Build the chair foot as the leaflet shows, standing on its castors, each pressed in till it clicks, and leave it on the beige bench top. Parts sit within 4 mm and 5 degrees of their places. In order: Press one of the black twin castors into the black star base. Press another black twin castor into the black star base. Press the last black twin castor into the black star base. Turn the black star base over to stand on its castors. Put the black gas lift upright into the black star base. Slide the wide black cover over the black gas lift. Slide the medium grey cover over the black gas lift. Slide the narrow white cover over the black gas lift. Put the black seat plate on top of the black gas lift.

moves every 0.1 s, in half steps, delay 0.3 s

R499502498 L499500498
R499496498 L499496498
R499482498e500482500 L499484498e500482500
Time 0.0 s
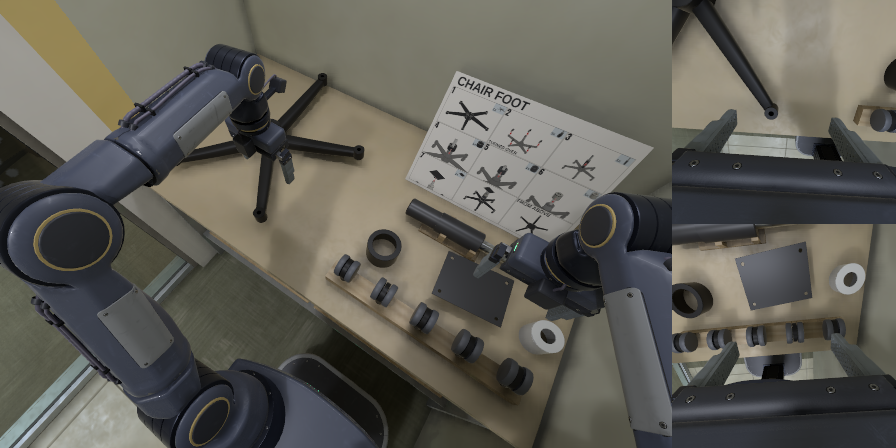C564 R570622275500600500582500443110e557564198 L461632347500600500582500443110e429564276

R499466498e500464500 L499466498e500464500
R499452498e500452500 L499450498e499452498
R499446498e498454501 L499446498e499454498
R499448498e498454501 L499450498e499454498
R499458498e500456500 L499456498e500456500
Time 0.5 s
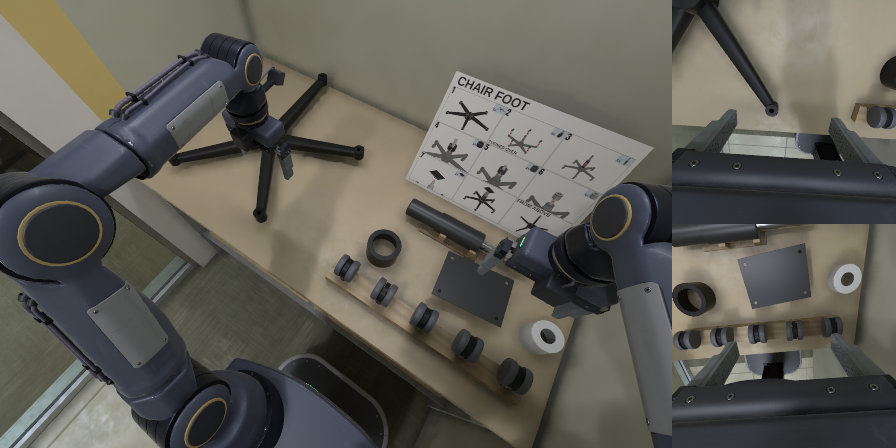C564 R570616275500600500582500443110e557560198 L461627347500600500582500443110e429561276

R499460498e502456499 L499458498e500456500
R499466498e502456499 L499464498e500456500
R501480497e502468499 L499482498e501468502
hold
R499502498
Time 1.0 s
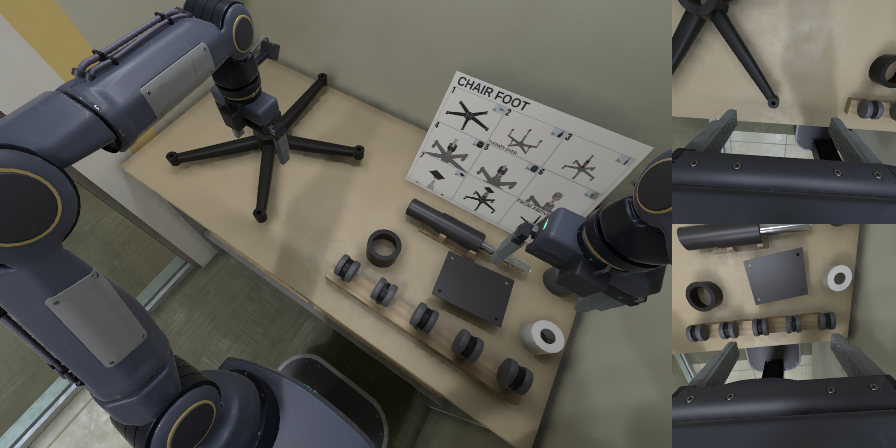C564 R570604275500600500582500443110e557549198 L461614347500600500582500443110e429549276

hold
hold
hold
B500504500
B501512500
B501524500
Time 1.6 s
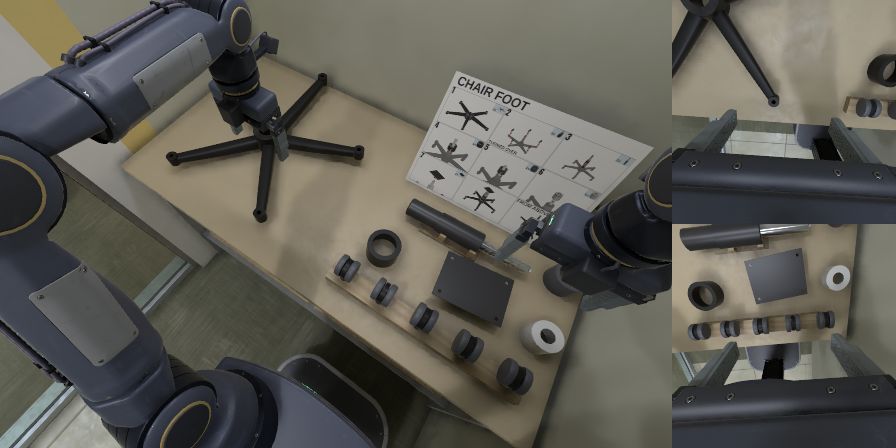C564 R570602275500600500582500443110e557545198 L461613347500600500582500443110e429545276

B502536500
B502547500
B503555500
B503561501
B503567501
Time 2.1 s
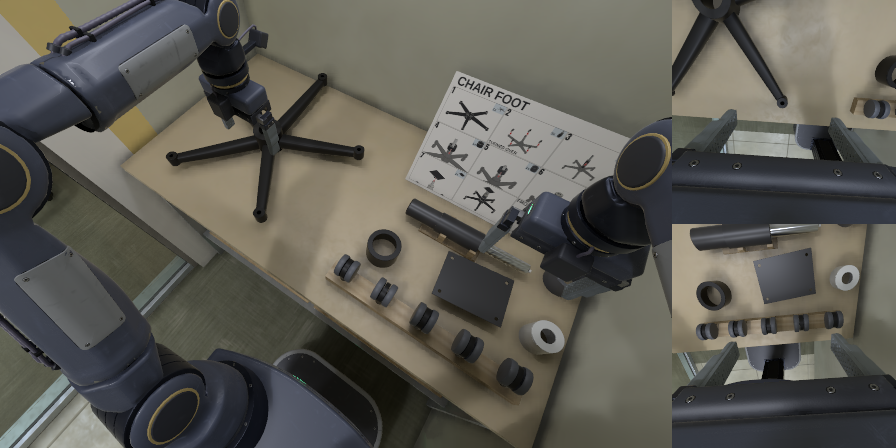C564 R564602280500600500582500443110e550545203 L454613352500600500582500443110e422545281

B503570500
B503570500
B504569500
B503563501
B503558500
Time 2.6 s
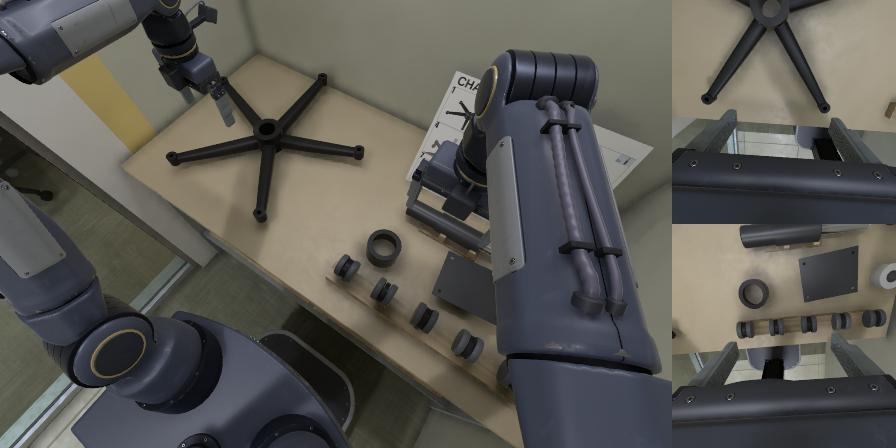C564 R538602300500600500582500443110e525545222 L428613372500600500582500443110e397545301

B502550500
B502541500
B501530501
B501517500
hold
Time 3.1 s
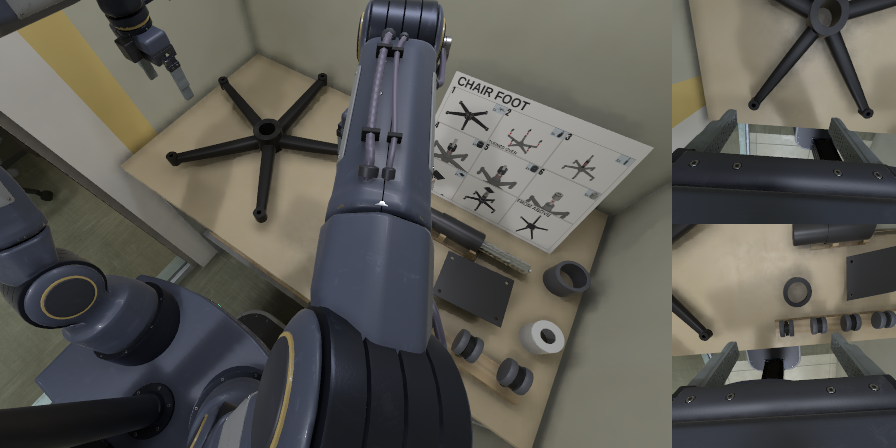C564 R513602319500600500582500443110e500545242 L403613391500600500582500443110e372545320

hold
hold
hold
R497526486500500500464 L510508502500518500460
R497552470 L522516505500536500460
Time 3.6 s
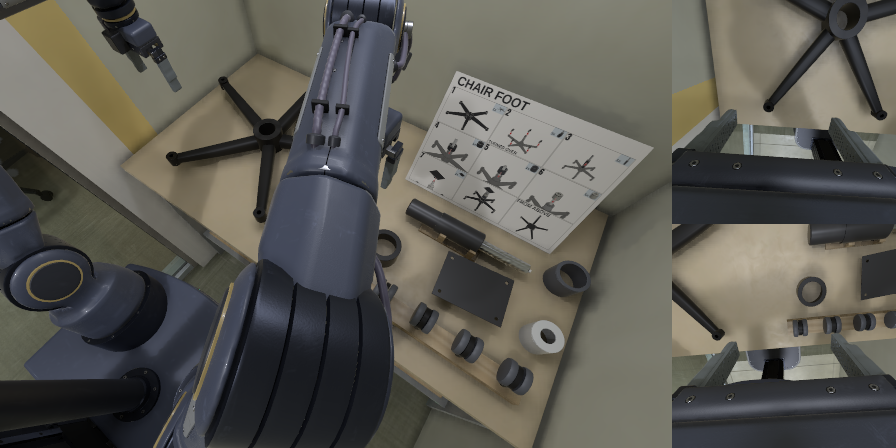C564 R507602324500600500582500443110e494545247 L397613396500600500582500443110e365545325

R494578456 L533522508500554500460
R493592450 L540526509500566500500
R492600446 L546530511502572499500
R492604444 L546532511502576499460
R492604442 L546532511500578500460
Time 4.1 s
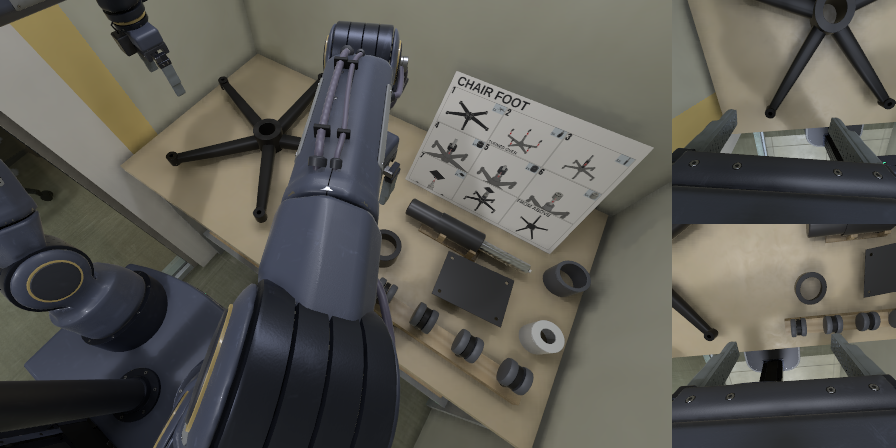C564 R506612319500600500582500443110e494544243 L401615397500600500567500426110e367546328

R492606444 L546532513500578500460
R493600454 L546534513502578499460
R494594465 L546536511502578499464
R496578478 L548538512500578500500
R497560490 L548538512500578500500
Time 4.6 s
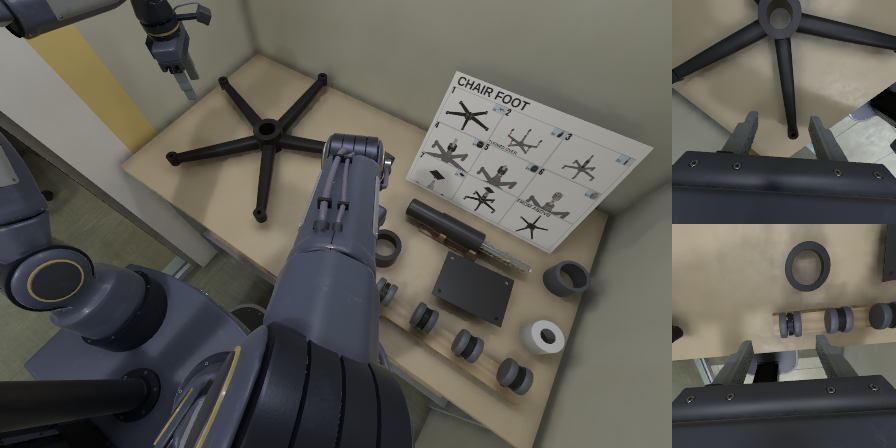C564 R504638306500600500582500443074e495543237 L413623401500600500507500400053e372552336

R498532496 L546540513500578500500
L548542512501578497500
L551546513501580497500
L546544513502576499500
L548546512500578500500
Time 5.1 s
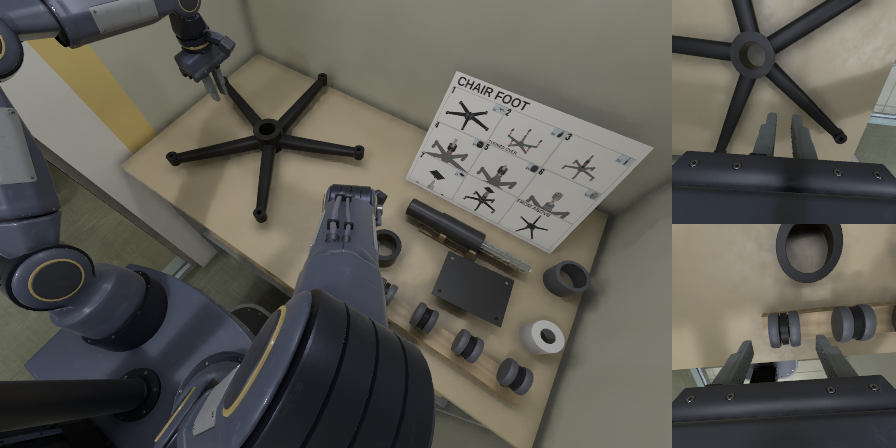C564 R504655301500600500582500443074e498546242 L425632404500600500441499419017e377559344

L548546512500578500500
L543548510500578500500
L537550508502574499500
L530558507502554499500
L521564507502532499500
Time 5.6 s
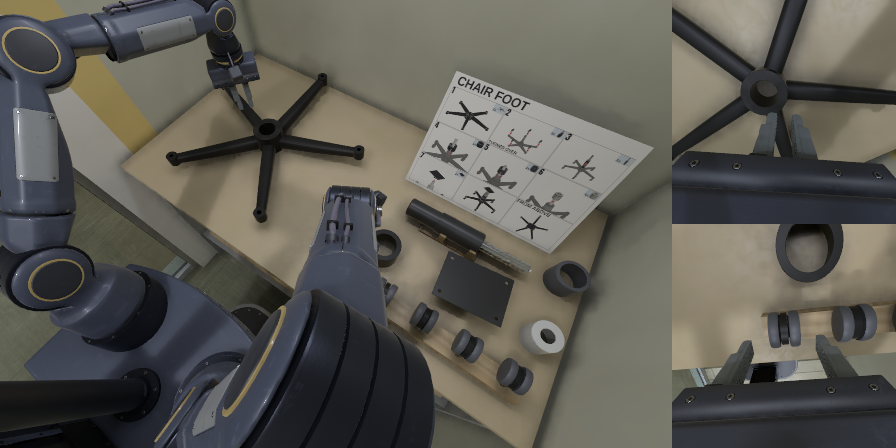C564 R503655301500600500582500443074e498546242 L438644408500600499403500476017e385570352

L512560503
L504548500500504500500
L499528498
hold
hold
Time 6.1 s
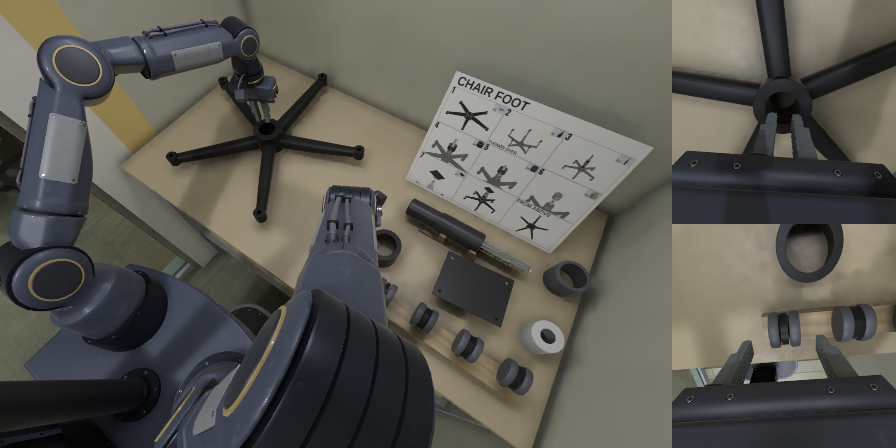C564 R504655301500600500582500443074e498546242 L445659410500600500402500518017e391581357

L499500498
hold
hold
hold
R499502498 L498502496
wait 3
R499528498 L499514498502500499500
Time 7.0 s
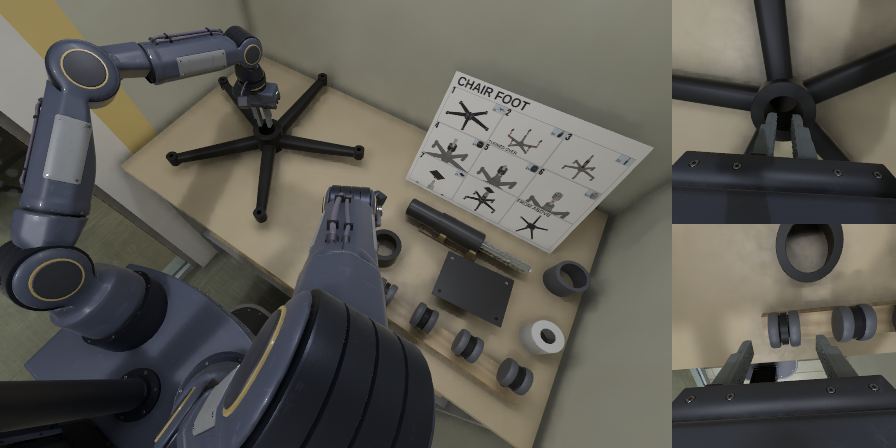C564 R504655301500600500582500443074e498546242 L445663410500600499402500518017e391582358

R499554498 L501528497
R498574496 L501538497
R501572497502498499500 L499534498
R499562498 L499532498
R499548498500500500460 L499530498500500500518
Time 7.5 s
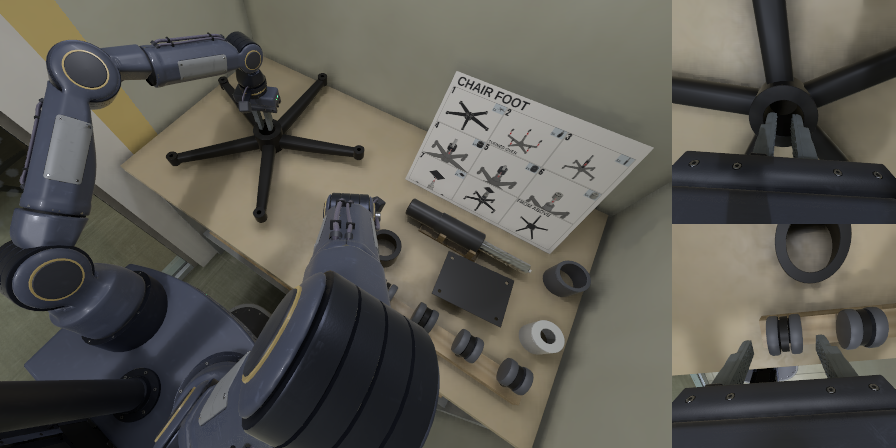C564 R504662301500600500582500443074e500547245 L445666409500600500402500518017e391583358

R499526498500500500460
R499510498500500500460
L499500498
hold
R499500498500500500460
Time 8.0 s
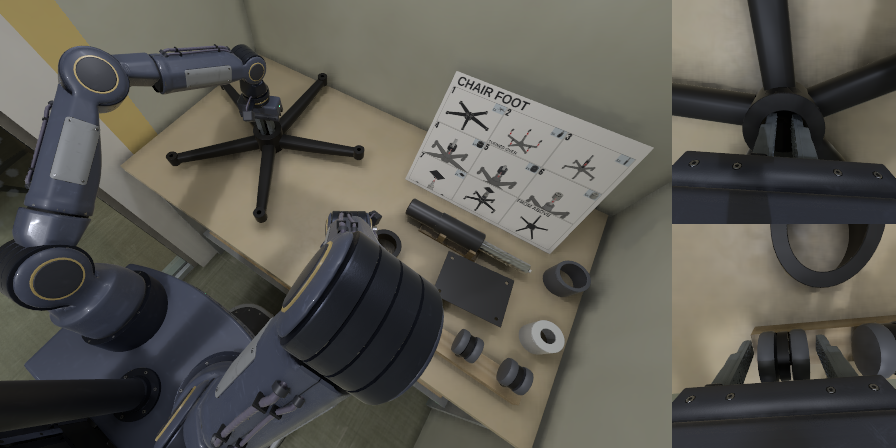C564 R504674300500600500583500444074e503553254 L445673409500600500402500518017e392586360

R499500498500500500490
R499502498500500500490
R500502500502500499490
hold
hold
hold
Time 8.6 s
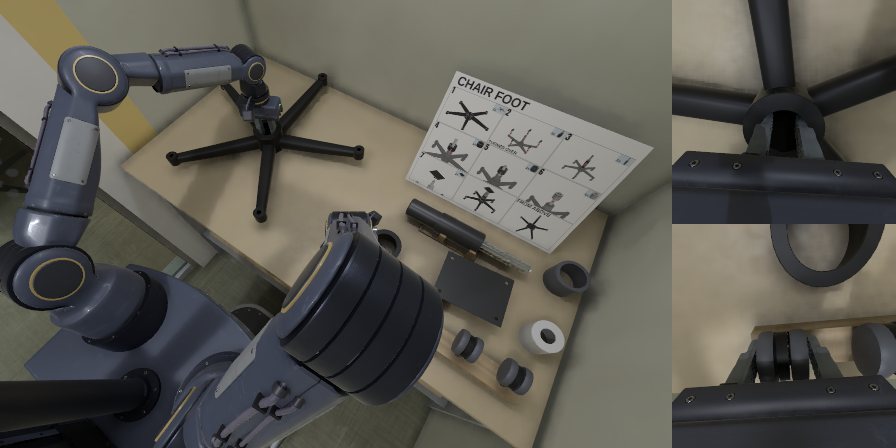C564 R503674300500600500583500444054e503553254 L445672409500600500402500518026e392586359

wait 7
R499472498 L496484491502498499500
R499442498 L489466483504496500500
R499414498502494499500 L479456466512492501500
R494406501503486501500 L472460451516488501500
R470412510504480500500 L467478442516486501500
R443432524506478499500 L468488449512488501500
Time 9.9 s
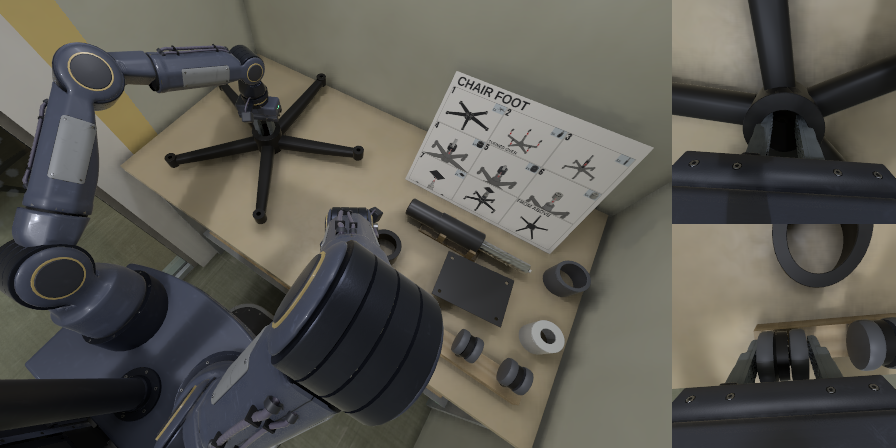C564 R504669301500600500583500444054e502550250 L444671408500600501401500516026e390583359

R415464535506478499500 L479502466507492501500
R402492541506480499500e489500528 L489512481
R399506543506482499500 L496510491
R395506545507482501500 L498498496500502500500
R394504543507482501500 L501490497
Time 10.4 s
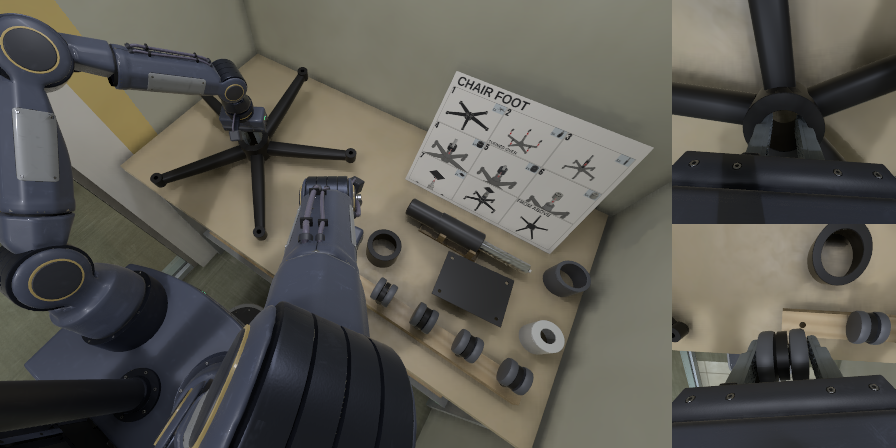C564 R493650305500600505591502458054e495544240 L437668396498599514400498505026e384568351

R396506542506482499500
R395506545506480499500
R397508544507480501500
R414524538507484501500
R433542531504488500500
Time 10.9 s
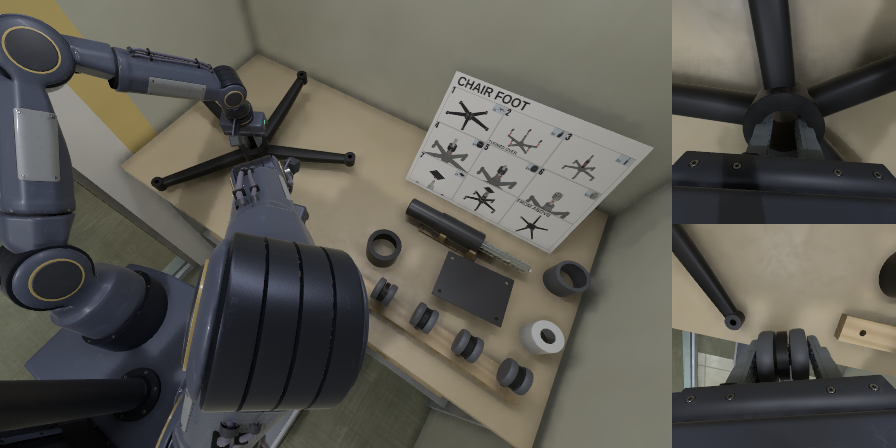C564 R467651317500600510596503473054e490545253 L437670396498599514400498506026e384569351

R462550518
R485544510
R496526502
hold
hold
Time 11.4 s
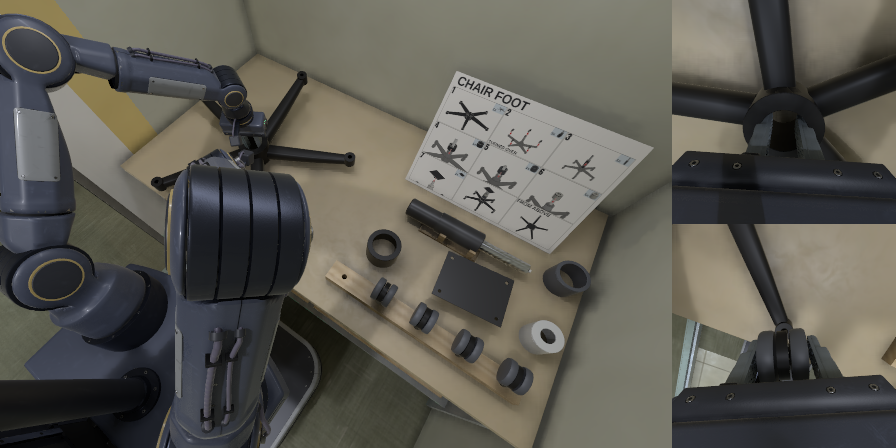C564 R447658326499599513599503485054e481549269 L437670396498599513400498506026e384569351

hold
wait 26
R502512499502500499500
R504520498
R503524496503500501500
R502520499
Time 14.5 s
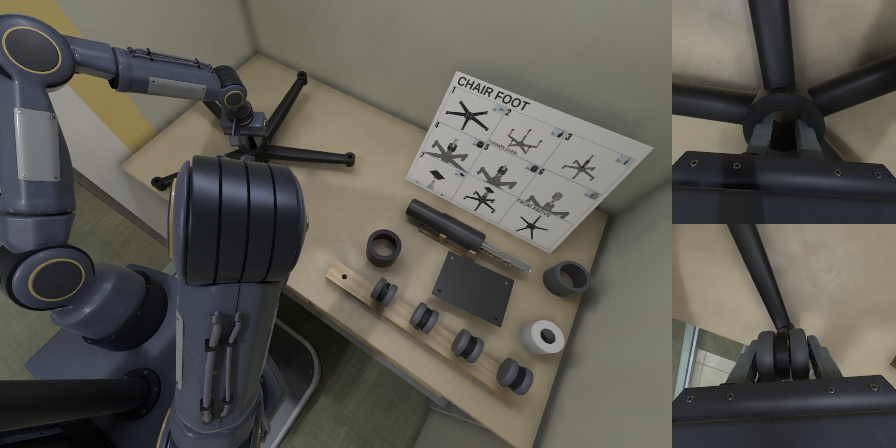C564 R447661327498599513599504485054e480550271 L437670396498599513400498506026e384569351

R500518500
R498514501
R499514498
R499516498
R500520500
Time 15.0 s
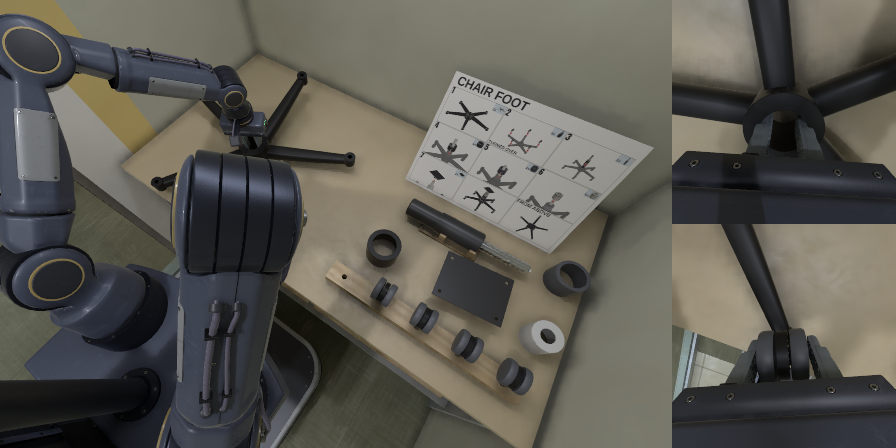C564 R447667327498599515599504485054e479552274 L437670396498599513400498506026e384569351

R500524500
R500526500
R498524501
R500516500
R499514498
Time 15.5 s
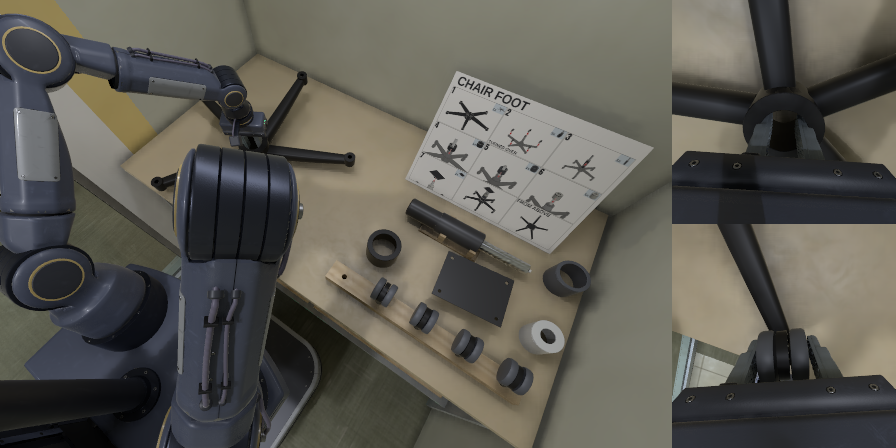C564 R447671328498599515599504485054e478554277 L437670396498599513400498506026e384569351

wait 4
R498508496
R498504496499500498520
R498502496
hold
R498502496500498500500
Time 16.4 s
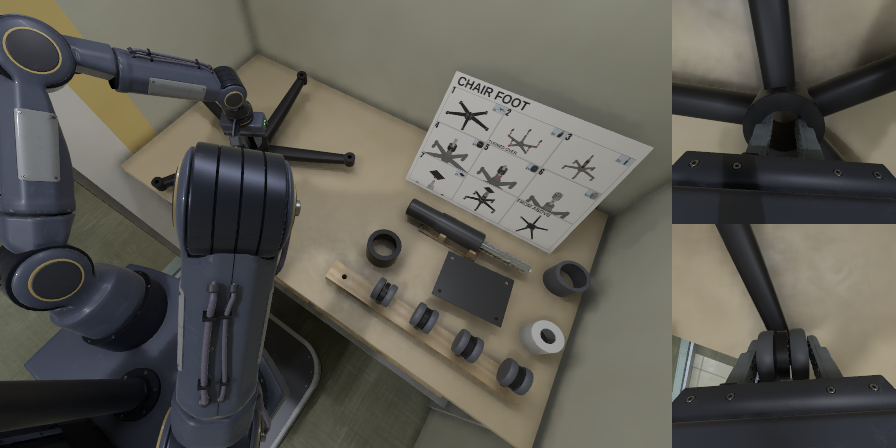C564 R447673328498599515599504485054e477555278 L437671396498599514400498506026e384569351

hold
hold
R501496497
R501472493
R501442488500502500500
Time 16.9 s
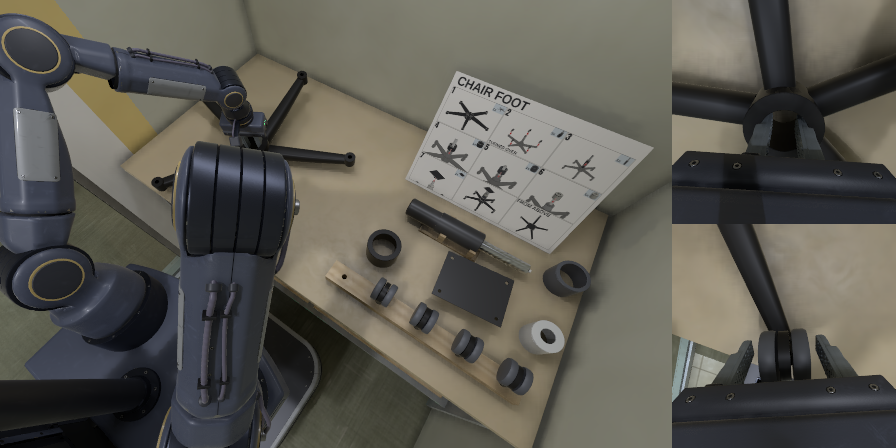C564 R447673328498599515599504486074e477555278 L437670396498599514400498506026e384568351

R501414484500504500500e526464440
R507402479498508501500 Le492500502
R540422467496514500500
R574452455494518501500
R597482448492518502500
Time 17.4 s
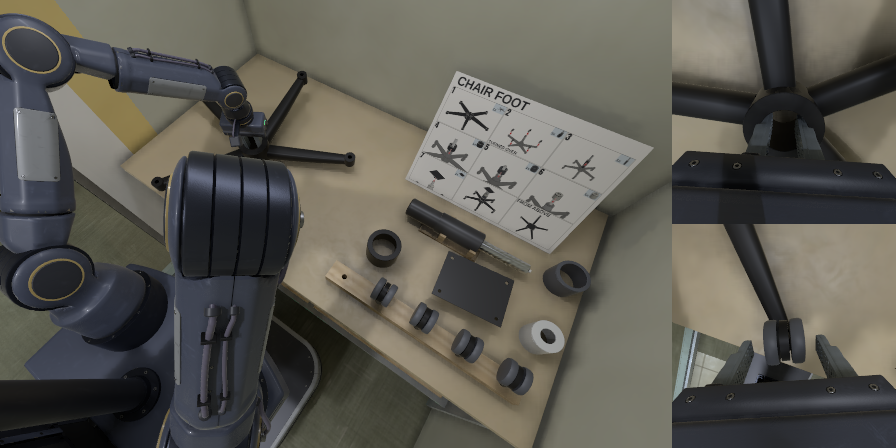C564 R447662326499599515599504485074e480550271 L437670396498599514400497506026e384568351

R603494447494518501500
R607500445494518501500
R609500445494518501500
R609500445493516499500
R607498445493516499500
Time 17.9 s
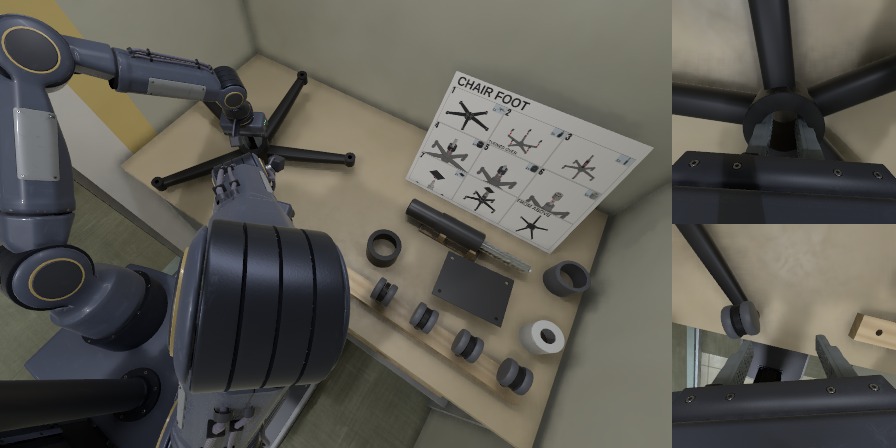C564 R465650316500599510596504471074e489544252 L437670396498599514400497506026e384569351

R605500446496516500500
R607500445496518500500
R607500445494518501500
R605500446493518499500
R597510448495516498500
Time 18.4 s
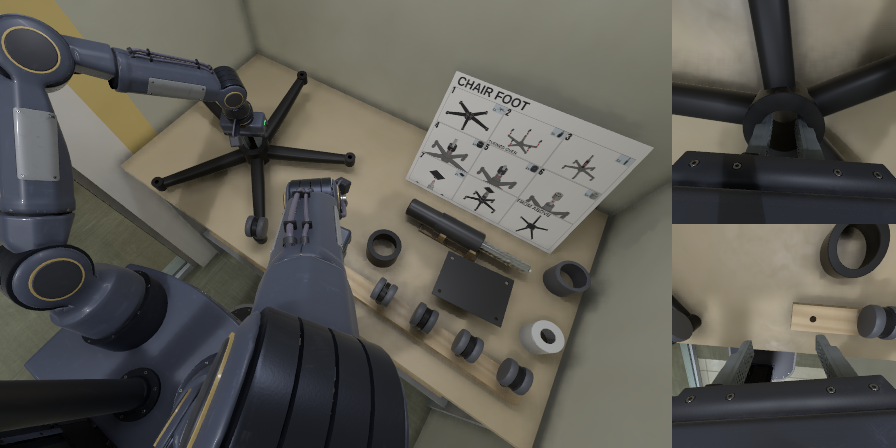C564 R493650302500600505590502457074e495543238 L437670396498599514400497506026e383569351

R586520453496512500500
R565530464
R537530475
R516520488
hold
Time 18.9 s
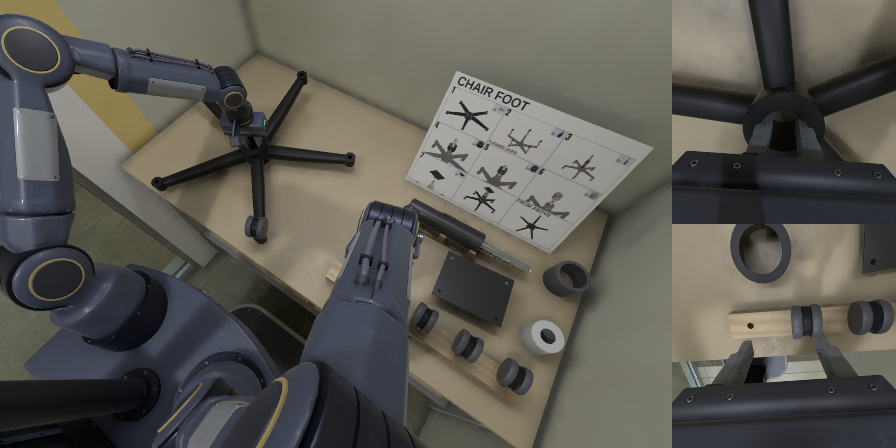C564 R519651289500600501583501444074e498544231 L437670396498599514400497506026e383569351

R501502497
hold
hold
hold
hold
hold
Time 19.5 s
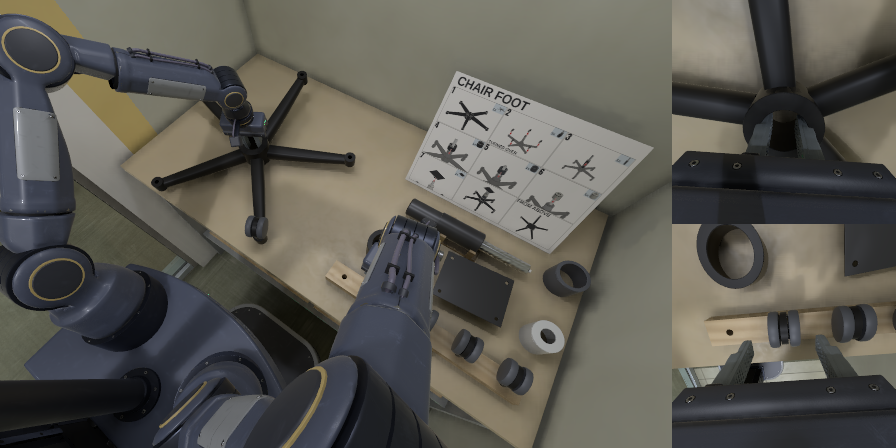C564 R524656286500600500583500444074e501546232 L437670396498599514400497506026e383569351

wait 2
R499506498
R499528498
R499552498
R499568498
R497570499
R497562499
R499548498
R501528497
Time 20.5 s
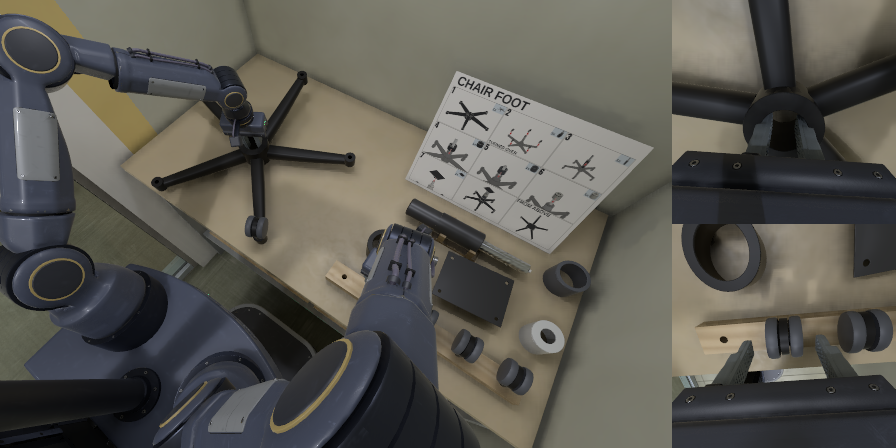C564 R524664287500600500583500444074e505549237 L437670396498599514400497506026e383569351

hold
hold
R499500498500500500460
R499500498500500500460
R500500500500500500460
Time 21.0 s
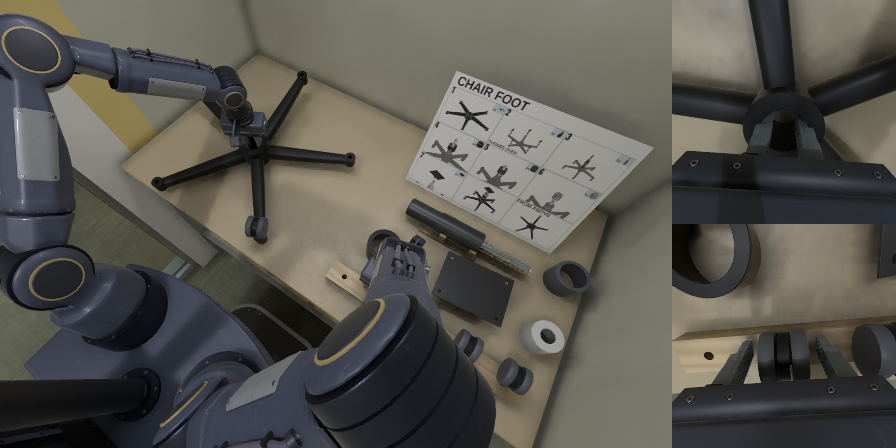C564 R524674286500600500583500444074e509553243 L437670396498599514400497506026e383569351

R497500499502500499460
R497502499502500499460
R499502498500500500490
R499502498500500500490
R499502498500500500490
hold
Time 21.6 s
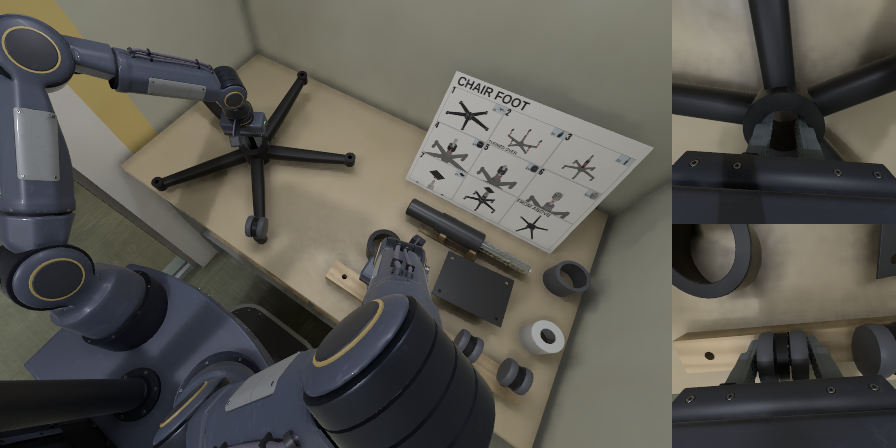C564 R524674287500600500583500444054e508553242 L437670396498599514400497506026e383569351

hold
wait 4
R499474498e492490479 L499478498499488498500
R499442498e479476461 L499468498500476496500
R499412498502496499500e465464446 L499466498501464493500
R494402501502490499500 L500478496500456491500
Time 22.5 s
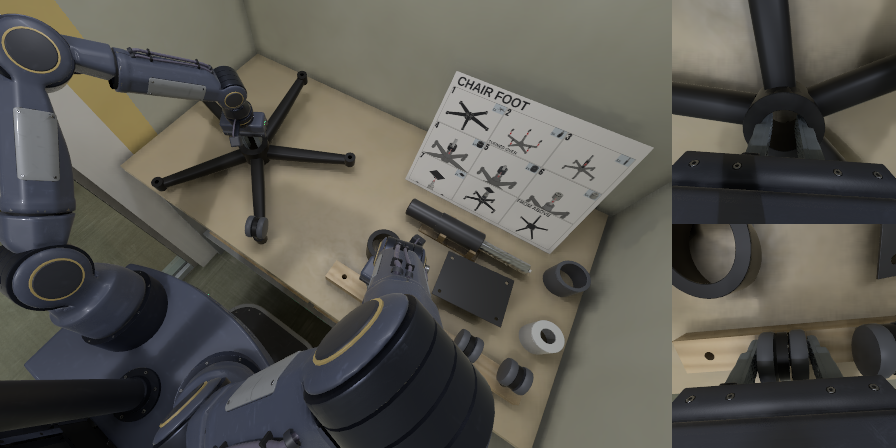C564 R524674287500600500583500444054e509553243 L437670396498599514400497506026e383569351

R469412513504486500500 L500486496500452491500
R441436529504484500500 L500490496498450492500
R416464541504482500500 L499490498498450492500
R403490547504484500500 L499492498498450492500
R397502548504486500500 L499492498501450493500
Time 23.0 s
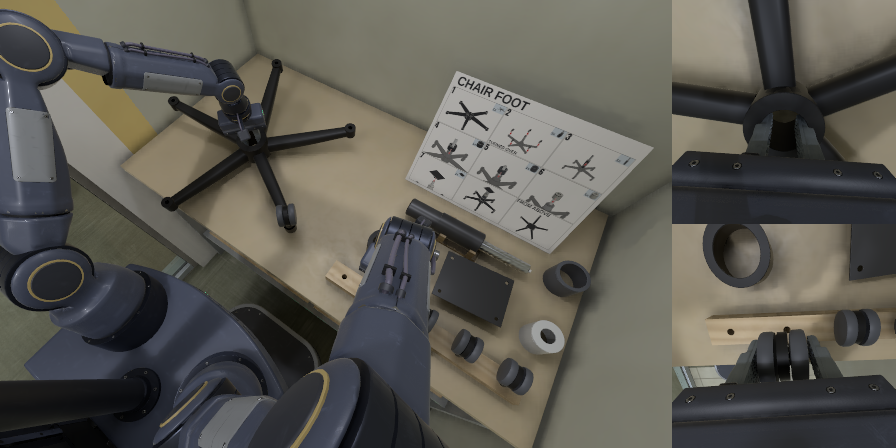C564 R522654288500600502586501448054e500545231 L437666396499599514404503473026e384566349

R397504548504486500500 L500490496500450491500
R397504548505484502500 L500490496500452491500
R397504548507484501500 L498490496500452491500
R395504549506486499500 L501496497500454491500
R395504549504486500500 L501502497500460491500
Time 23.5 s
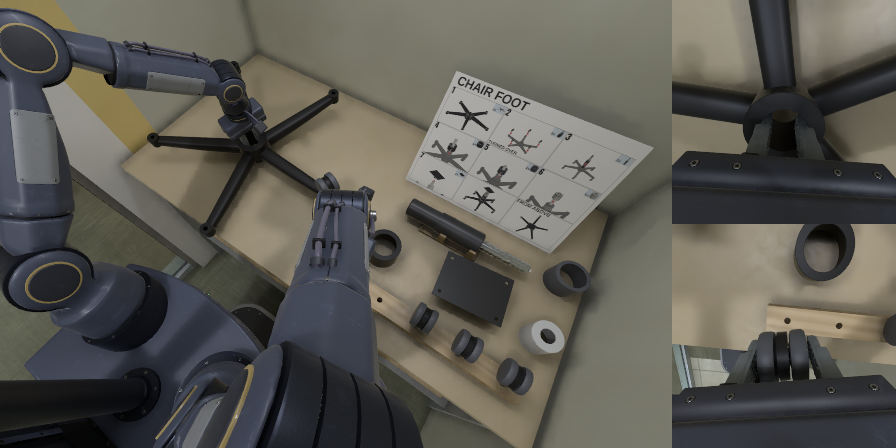C564 R498650300501600505592502461054e495543235 L437666396498599514428509431026e387564347

R399502549504486500500 L501510497499474494500
R398502550505486502500 L500512496500484496500
R399504549505486502500 L498506496499494498500
R399508547504486500500e470516566
R414522542504488500500
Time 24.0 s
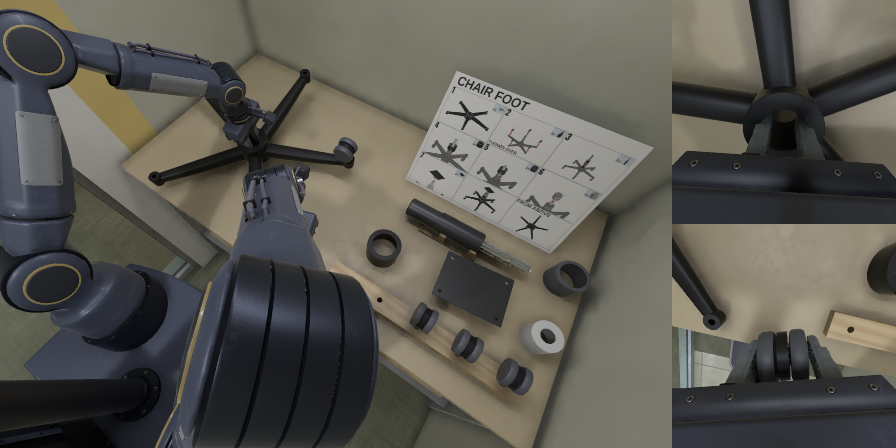C564 R472651313500600509596503474054e491544249 L437668396499599514461512409026e390564346

R431540536504490500500
R460548524
R483544511
R499526503 L501490497501500497500
hold
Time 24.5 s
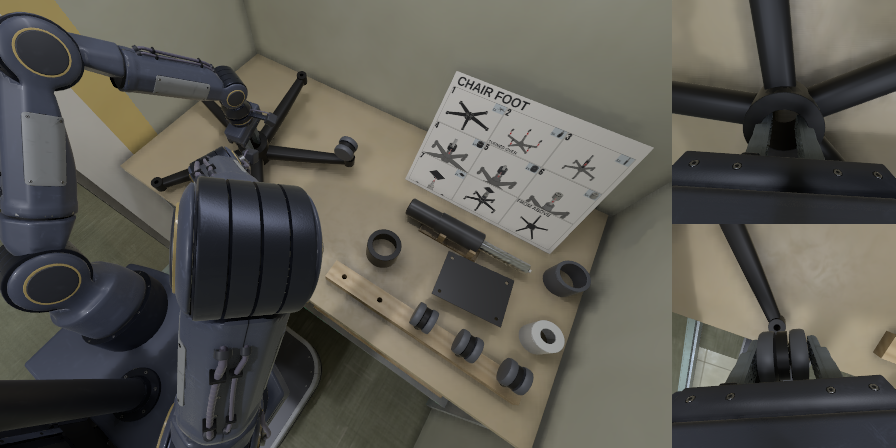C564 R449655325498599513599504484054e483548266 L436670396498599513464512408026e391565347

hold
hold
hold
hold
hold
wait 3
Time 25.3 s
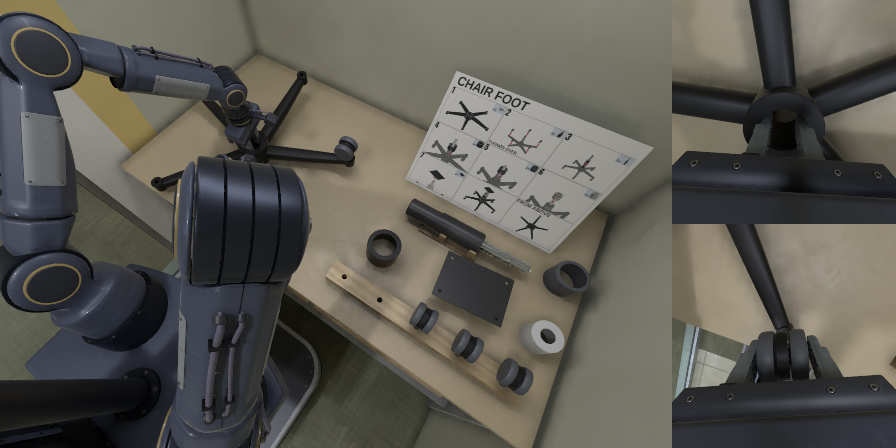C564 R447661327498599513599504485054e481551271 L437670396498599514464512408026e391565347

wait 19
R499502498
R498512496
R498522496502500499500
R499524498
R499520498
R500518500
R499514498
R500512500
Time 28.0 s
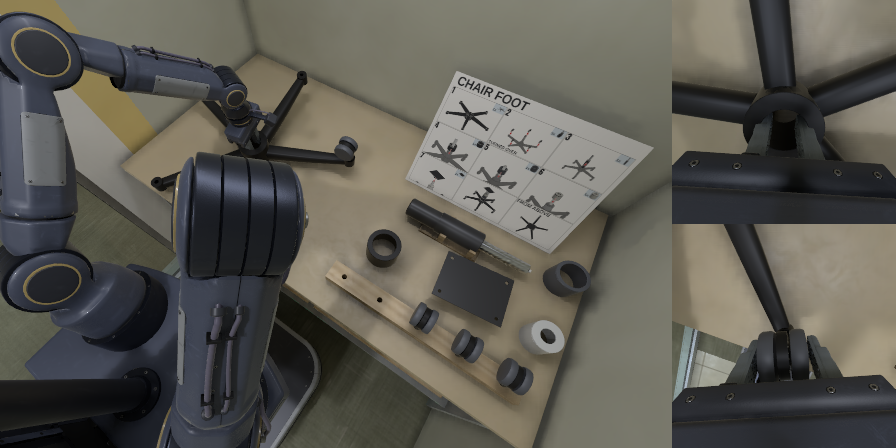C564 R447665327499599514599504485054e480552273 L436670396498599514464512408026e391565347

R500514500
R500520500
R498524501
R498526501
R498524501
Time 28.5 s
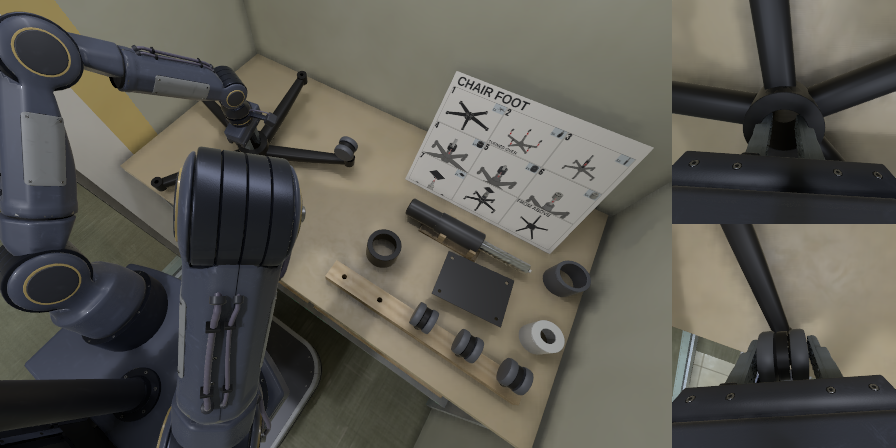C564 R447669327499599514599504485054e479553276 L436670396498599514464512408026e391565347

R500516500
hold
hold
hold
hold
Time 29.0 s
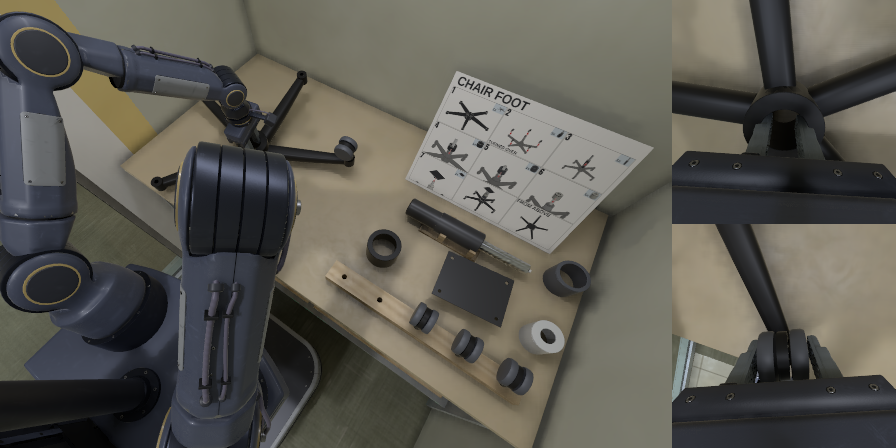C564 R447673328499599514599504485054e477555279 L436670396498599514464512408026e391565347

hold
R498508496
R498504496500500500520
R498502496
hold
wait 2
